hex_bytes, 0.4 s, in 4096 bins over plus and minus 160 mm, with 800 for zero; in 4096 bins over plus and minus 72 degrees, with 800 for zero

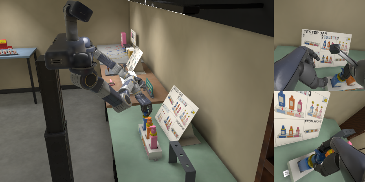R 57 775 1504, 1 100 1, 78 0 -63, 23, tips 15 27 124, 23 65 125, 5 64 125, -10 43 56, -22 42 51. L 14 669 1651, 26 67 -70, -94 0 -35, 37, tips 15 -11 124, 15 -83 125, 6 -43 74, -10 -41 66, -22 -39 59. Base. Camera 1797, 0 38 93, 100 1 0

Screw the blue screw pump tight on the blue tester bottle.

7FC8038027FA7F784FE997E478F83980E82780F80983A81B8008008008008008008048018038008008009BF800800800800800800800800800800800800800800800800800800
